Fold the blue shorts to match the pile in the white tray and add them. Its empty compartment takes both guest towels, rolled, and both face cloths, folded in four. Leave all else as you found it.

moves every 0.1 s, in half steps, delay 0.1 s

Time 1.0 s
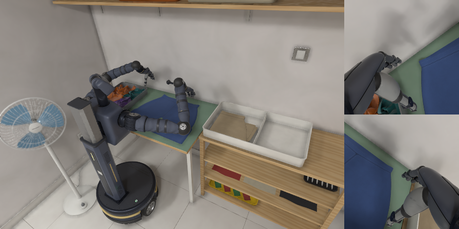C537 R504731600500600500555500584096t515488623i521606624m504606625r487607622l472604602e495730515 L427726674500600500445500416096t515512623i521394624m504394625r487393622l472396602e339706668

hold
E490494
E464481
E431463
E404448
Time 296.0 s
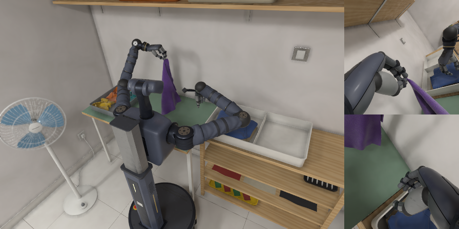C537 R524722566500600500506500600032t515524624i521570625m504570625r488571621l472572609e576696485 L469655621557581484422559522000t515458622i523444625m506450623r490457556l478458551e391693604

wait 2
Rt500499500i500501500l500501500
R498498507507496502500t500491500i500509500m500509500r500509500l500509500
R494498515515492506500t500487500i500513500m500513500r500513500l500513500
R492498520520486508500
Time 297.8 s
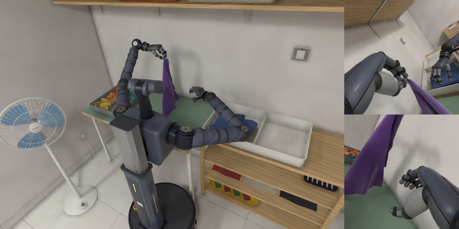C537 R515719589463576553474437573058t515510624i521583625m504583625r488584621l473585609e576718479 L469655621557581484422559522000t515458622i523444625m506450623r490457556l478458551e391693604

R490500533527482510500
R492500532527482510500
R492500532527482510500
R490500533529482511500
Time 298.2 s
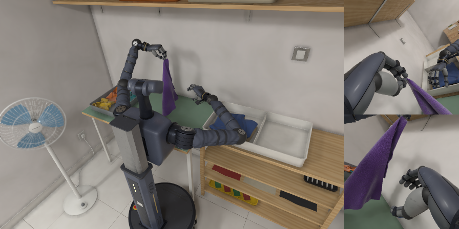C537 R513719596451564560471424558058t515510624i521583625m504583625r488584621l473585609e574726482 L469655621557581484422559522000t515458622i523444625m506450623r490457556l478458551e391693604

R490500533529482511500
R490502533528482510500
R489500531527482510500
R491500524521486508500
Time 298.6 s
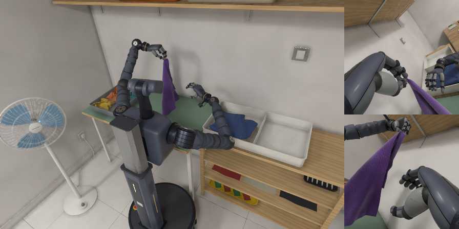C537 R510718603438546564471411536058t515510624i521583625m504583625r488584621l473585609e560746492 L469655621557581484422559522000t515458622i523444625m506450623r490457556l478458551e391693604

R493498517515492506500
R496498508508496504500
hold
R500500500
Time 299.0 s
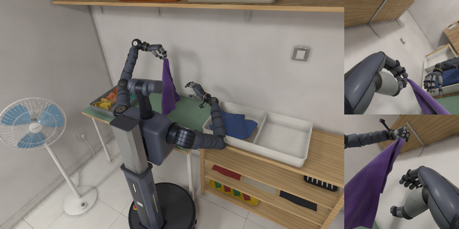C537 R509717606433537564473407526058t515510624i521583625m504583625r488584621l473585609e551752499 L469655621557581484422559522000t515458622i523444625m506450623r490457556l478458551e391693604

hold
R500500500
hold
hold
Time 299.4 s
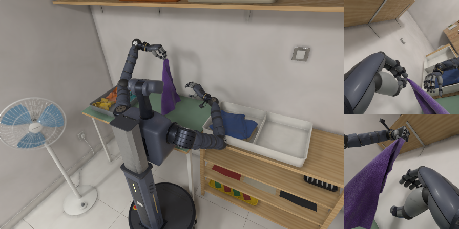C537 R509717606433537564473407526058t515510624i521583625m504583625r488584621l473585609e551752499 L469655621557581484422559522000t515458622i523444625m506450623r490457556l478458551e391693604

hold
hold
hold
hold
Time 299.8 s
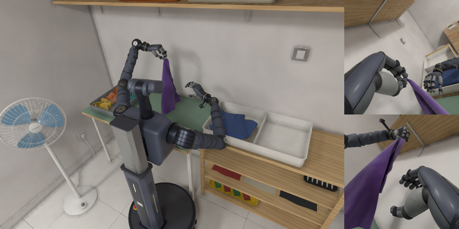C537 R509717606433538564473407526058t515510624i521583625m504583625r488584621l473585609e551752499 L469655621557581484422559522000t515458622i523444625m506450623r490457556l478458551e391693604

R497488497t500502500i500498500m500499500r500498500l500498500
R494476496503498501500t500511500i500490500m500490500r500490500l500490500
R490464495t500512500i500488500m500488500r500488500l500488500e511482507
R486456496503498501500t500507500i500493500m500492500r500493500l500495500
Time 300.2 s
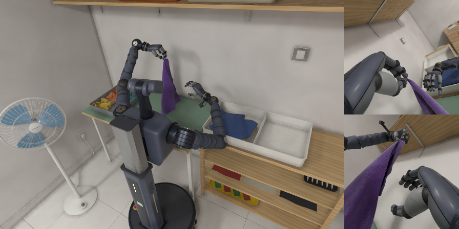C537 R508714606432537564474407525047t515516625i521577625m504578625r488578622l473579609e551752499 L469655621557581484422559522000t515458622i523444625m506450623r490457556l478458551e391693604

R486456496501496502500t500509498i500495499m500499499r500495500l500496500
R486458496501496502500t500501500i500498500m500498500
R484460497503498501500t500506499i500496500
R483460499503498501500t501518495i500490498m500493499
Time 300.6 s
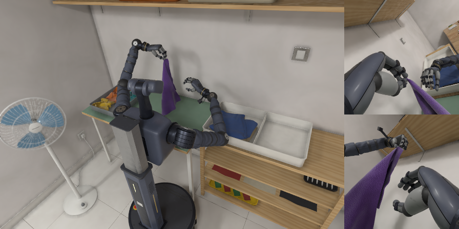C537 R505705605430535563474406524033t515524624i521570625m504572625r488571622l473573609e554747502 L469655621557581484422559522000t515458622i523444625m506450623r490457556l478458551e391693604

R482464502503498503500t500502500i500499500m501500500
R482464502503498503500t499494502i500503501m500500501
R482468502501496502500t499489503
R480470504501496502500e501480516
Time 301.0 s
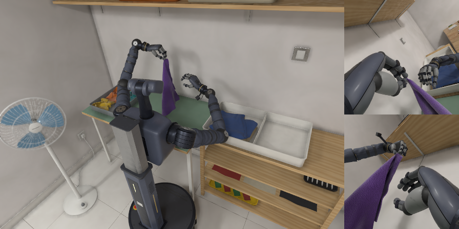C537 R501697605429533562475406521028t515527624i521569625m504570625r488570622l473573609e553744505 L469655621557581484422559522000t515458622i523444625m506450623r490457556l478458551e391693604

R481474506503498501500
R481476506503498501500
R479478507501498504500
R480480509501498504500
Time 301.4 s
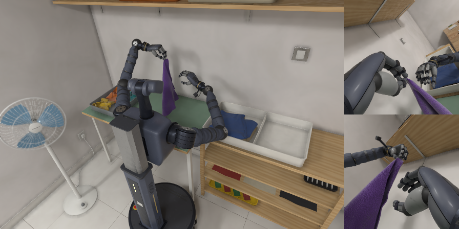C537 R497691607427531561476405520031t515524624i521570626m504570626r488570622l473573609e553741509 L469655621557581484422559522000t515458622i523444625m506450623r490457556l478458551e391693604

R480484509503498501500
R478486509503496501500
R480490509
R480492511503498501500
